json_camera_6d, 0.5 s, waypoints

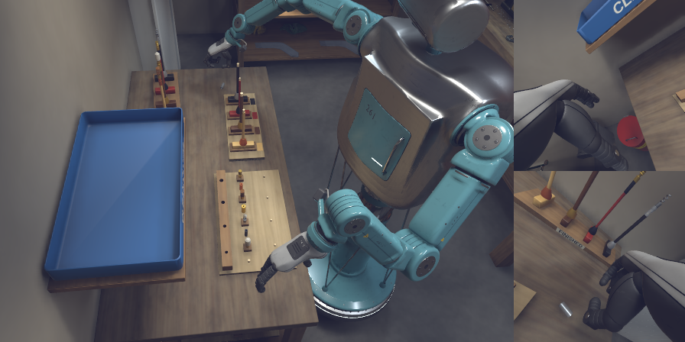R -160 -426 1656, -3 64 77, -100 -4 -1, 15, tips 17 26 106, 17 68 107, 6 44 75. L 60 223 871, -4 63 77, 90 -31 30, 96, tips 15 12 123, 21 -106 124, 4 -106 125. Base. Camera 1104, 4 -63 -77
{"right": {"position": [-0.160, -0.426, 1.656], "rotation": [-0.027, 0.770, -0.637, -0.999, -0.041, -0.008], "gripper": 0.015, "thumb": [0.017, 0.026, 0.106], "index": [0.017, 0.068, 0.107], "middle": [0.006, 0.044, 0.075]}, "left": {"position": [0.060, 0.223, 0.871], "rotation": [-0.425, -0.709, 0.563, 0.905, -0.308, 0.295], "gripper": 0.096, "thumb": [0.015, 0.012, 0.123], "index": [0.021, -0.106, 0.124], "middle": [0.004, -0.106, 0.125]}, "base": [0.000, 0.000, 0.000]}

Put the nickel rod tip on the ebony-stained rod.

{"right": {"position": [-0.149, -0.381, 1.695], "rotation": [-0.047, 0.770, -0.636, -0.998, -0.062, -0.001], "gripper": 0.015, "thumb": [0.017, 0.026, 0.106], "index": [0.017, 0.068, 0.107], "middle": [0.006, 0.044, 0.075]}, "left": {"position": [0.061, 0.223, 0.871], "rotation": [-0.425, -0.709, 0.563, 0.904, -0.308, 0.295], "gripper": 0.096, "thumb": [0.015, 0.012, 0.123], "index": [0.021, -0.106, 0.124], "middle": [0.004, -0.106, 0.125]}, "base": [0.000, 0.000, 0.000]}
